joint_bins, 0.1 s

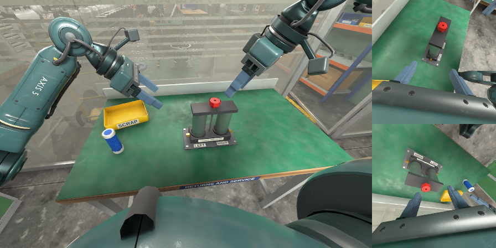R joints -10 123 31 123 -52 63 9, 385 -229 292, 28 29 -91, -57 82 8, 66. L joints 70 21 -46 97 -92 89 -20, 466 -15 249, 3 -66 -75, -100 -4 -1, 82. Torso joints 321. Base. Head -14 45. Camera 108 -20 472, 69 -17 -70, -24 -97 0

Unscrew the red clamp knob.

114 143 130 116 132 131 128 153 129 127 127 128 127 128 127 190 128 128 128 128 128 128
